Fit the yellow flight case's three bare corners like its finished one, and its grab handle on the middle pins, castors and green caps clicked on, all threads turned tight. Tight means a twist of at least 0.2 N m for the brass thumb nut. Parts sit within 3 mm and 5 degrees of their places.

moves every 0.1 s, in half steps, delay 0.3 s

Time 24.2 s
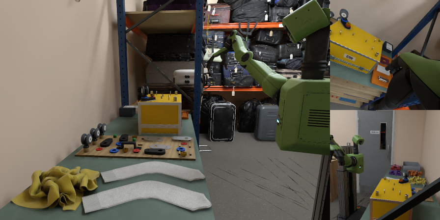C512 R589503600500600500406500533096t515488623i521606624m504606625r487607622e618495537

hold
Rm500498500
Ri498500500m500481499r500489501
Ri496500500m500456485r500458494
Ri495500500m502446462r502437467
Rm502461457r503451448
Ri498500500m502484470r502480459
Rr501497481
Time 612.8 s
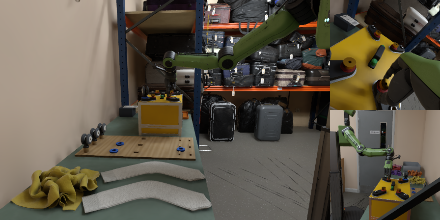C512 R506540547499600501515500599019t515526624i515575626m507544574r490540566e576491504

Ri500496500
Ri500501501
R502500502i500503501
hold
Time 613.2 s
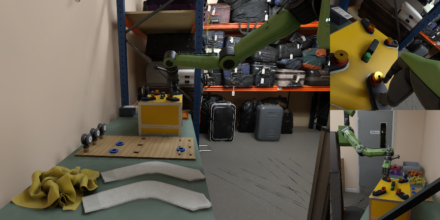C512 R511540544504600499520500598015t515525624i515566624m507544574r490540566e577492503

hold
R498500526
R495500550500498502500
R488498541501494506500
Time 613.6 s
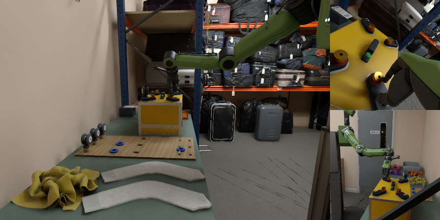C512 R511540544505600499520500598016t515525624i515568625m507544574r490540566e577492503

R484500516501492508500
R479498505503492508500
R475498504503492508500t505504500
R472500510501490510500t508506500
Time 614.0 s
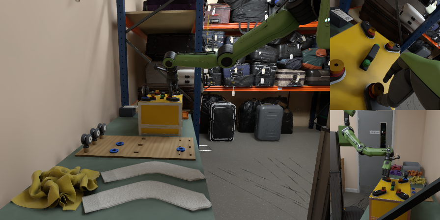C512 R509540552502600500517500598019t512522624i515568625m507544574r490540566e575489504

R473502508501492510500t510508500
R486502484501496504500t508511499
R500500458500500500500t504508499
R512498461501504496500t499500500
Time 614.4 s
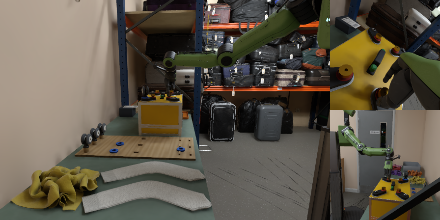C512 R504540552496600500511500599021t514519625i515568625m507544574r490540566e575488504

R519498481499508494500t497497500
R523500491499510492500t496497500
R525500492499510492500t498498500
R530500486497510490500t499499500i499492499
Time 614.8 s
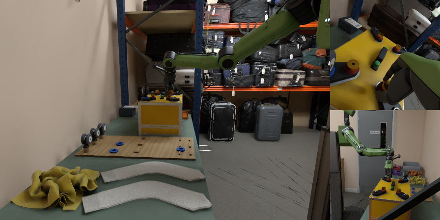C512 R504540547496600501511500599016t518528624i515573626m507544574r490540566e576491503

R526498488497510492500i500491498
R512498516i500492498
R500500544500500500500i500498500
R488500539499494504500i500502501
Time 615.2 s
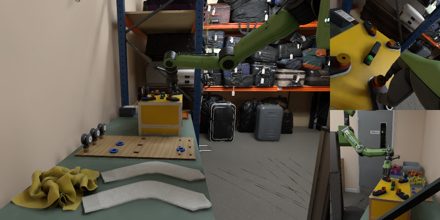C512 R510540545503600500519500598017t515525624i515571626m507544574r490540566e577492504

R483500518501492506500
R481498505503492508500
R477498507503492508500t504505500i500501500
R474500510501490508500t505507500
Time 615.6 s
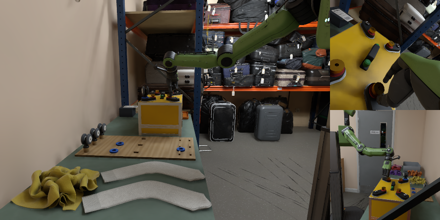C512 R509540551502600499517500598019t512521624i515568625m507544574r490540566e575489504

R474502510501492508500t506509499
R486502484t504510499
R500500458t502507499
R512498461501504496500t500501500
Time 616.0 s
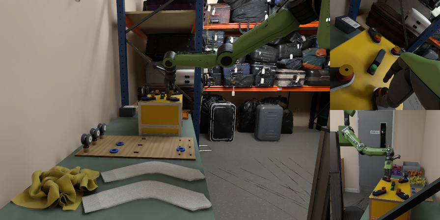C512 R504540552496600500511500599021t515520625i515569625m507544574r490540566e574488504

R519498481499506494500t498497500
R523500493499508492500
R525500492499510492500i499493499
R528498486497512492500i499491499
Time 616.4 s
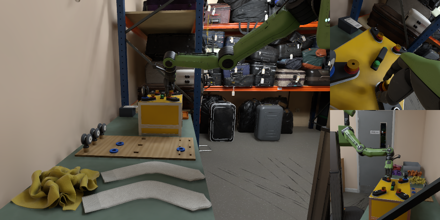C512 R504540547496600501511500599015t517528624i516573626m507544574r490540566e576491503

R525498483497510492500i500491498
R514498490499506494500i501492498
Ri501497499
Ri500502501
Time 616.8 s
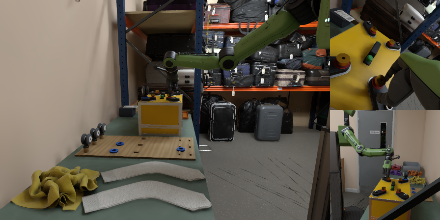C512 R510540545503600499519500598016t515525624i515568625m507544574r490540566e577492503

hold
Ri500503501
hold
R500500500t500498500i500502500
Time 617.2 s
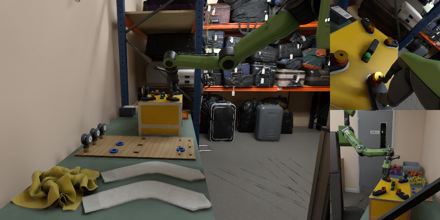C512 R511540544504600499520500598015t515525624i515567625m507544574r490540566e577492503

R501500506
R498500514
R493500519501496504500
R485500518501490504500
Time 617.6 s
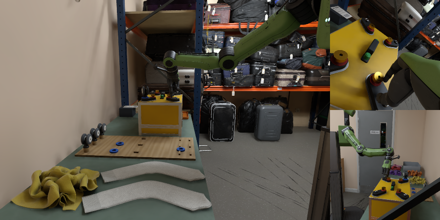C512 R511540545505600499520500598017t515524624i515570625m507544574r490540566e577492503

R480500511500484502500
R481498505500478498500
R488500502499472492500
R494500499500470488500
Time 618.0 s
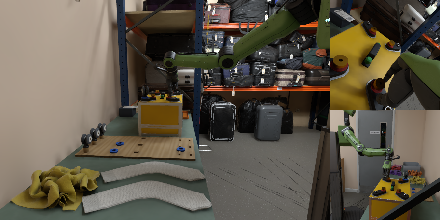C512 R509540549503600500515500599019t515523624i515570625m507544574r490540566e576490504

R496500497502468486500
R498500500502468484500
R498500500502468484500
R496500497502468484500
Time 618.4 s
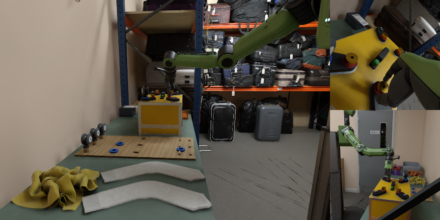C512 R506540549510600501495500600019t515523624i515570625m507544574r490540566e576490504

R496500497504468486500
R497500495506468487500
R499500496506468487500
R498500498506468487500
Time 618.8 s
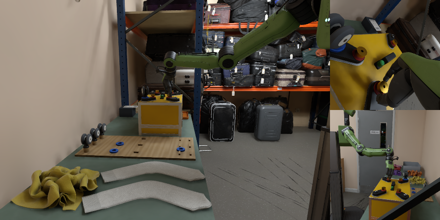C512 R506540549522597508467500594019t515523624i515570625m507544574r490540566e577491505

R498502498508470487500
R498502498505476491500
R500500498505484495500
R500498498503492496500
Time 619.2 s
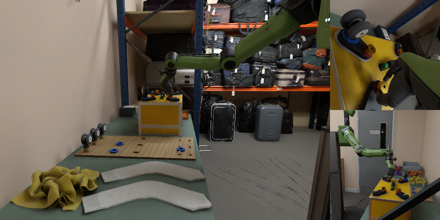C512 R506540549528595517448500585019t515523624i515570625m507544574r490540566e579492505

hold
hold
hold
hold
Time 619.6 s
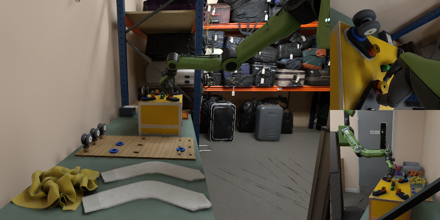C512 R506540549530593523439500579019t515523624i515570625m507544574r490540566e581494506

hold
Rt500505500i500495500
hold
Ri500495500
Rt500504500i499500500
Rt501506499i501492498
Rt502522493i504476492m500500497r500500498
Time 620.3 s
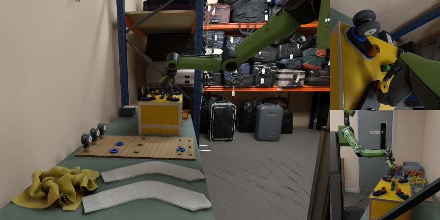C512 R506540549530593523439500580014t515527624i515567626m507544574r490540566e580493506

Rt504536484i507463482r500500497
Rt505540480i508460478m500500497r500500497
Rt505541479i507459477m500500497r500500497
Ri508460478m500500497r500500497
R500500500500502502500t506540479m500500497r500500497
R500500500497506504500m500500497r500500497
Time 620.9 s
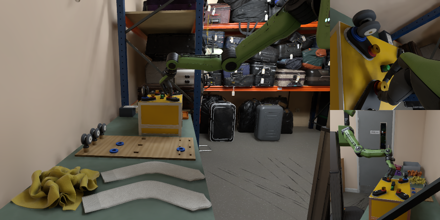C512 R506540549530593523439500580009t515530624i515564625m507544571r490540563e580493506

R502500502495514505500
R502500502495524509500m500500497r500501498
R502500502492528511500
R503498505492532513500m500500497r500501498
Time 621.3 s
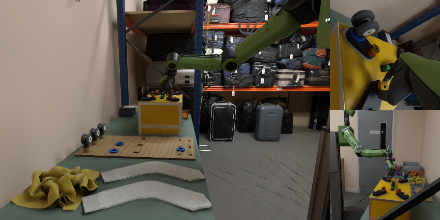C512 R506540549529593521442500582009t514531624i515565625m507544567r490540559e580493506

R503498505494532513500
R504498503494532513500
R504500503496532514500t509540479m500501499r499502499
R506500503496534516500
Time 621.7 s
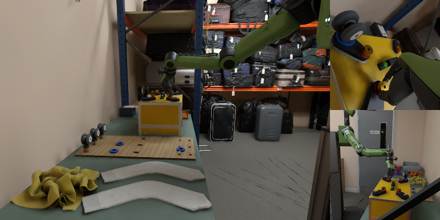C512 R506540549523597509464500593009t513530624i516564625m507544563r490542556e577491505

R506498501498534516500
R506500501498532514500
R506500501498532514500
R506500501500532516500
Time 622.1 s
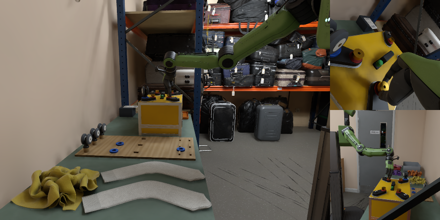C512 R506540549514599503485499599009t513530624i516564625m507545562r489543555e576490504

R506500501502532516500
R506500499502532516500t512541479
R508500499504532517500
R508500499505532519500
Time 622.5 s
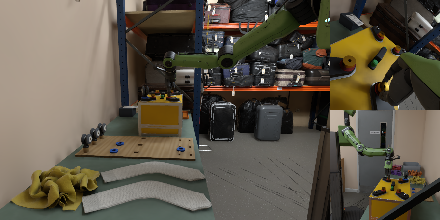C512 R506540549502600500508499600009t511530623i516564625m507545562r489544555e576490504

R508500497505530519500
R507502497507528519500t514541478
R504500499507522519500
R500502500504514513500
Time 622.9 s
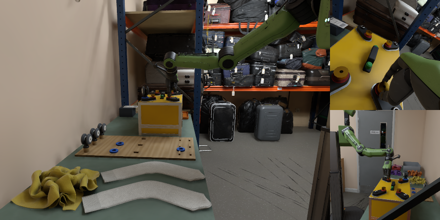C512 R506540549489599504531499595009t510531623i516564625m507545562r489544555e577491504

R498500502503506507500
R498500502
hold
Rt515540479
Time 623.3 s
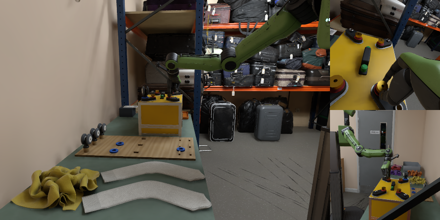C512 R507540549479597511544500590008t511531623i516564625m507545562r489544555e579493505

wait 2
Rt508522492i503478492
Rt499500500i500499500
R498500502t500499500i500502500
Rt500498500i500503500
Rt501498500i500503500
Rt503493500i500506500m500499503r500499502
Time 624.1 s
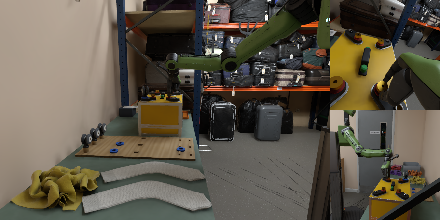C512 R507540549478597511544500590010t511530623i516565625m507545562r489544555e580493505

Rt505493500i500504500m500499507r501498506
Rt504496500i500502500m500498507r501497506
Rt502499501m499500506r500498507
Rm499500505r500499505
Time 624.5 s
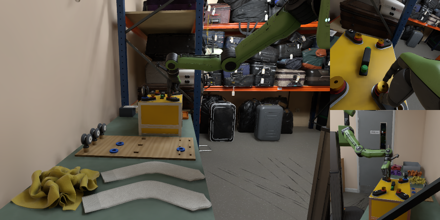C512 R507540549478597511544500590016t511526624i516569625m507545563r489543556e579493505

hold
Rt500501500i499500500
Rm500500501
R500492500
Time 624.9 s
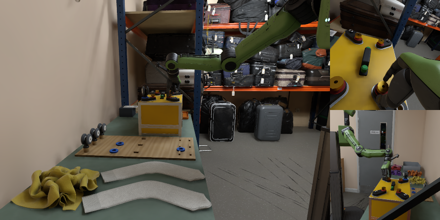C512 R507540549478597511544500590021t515521624i516571625m506543572r490540564e579493505

R500478500
R500466498500502498500
R500458498500502498500
R500466500
R500484500502500500500
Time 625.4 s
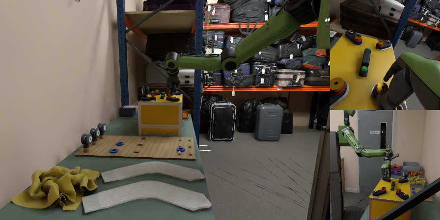C512 R507538549478597511544499590020t515522624i515572625m506543574r490540566e579493505

hold
hold
hold
hold
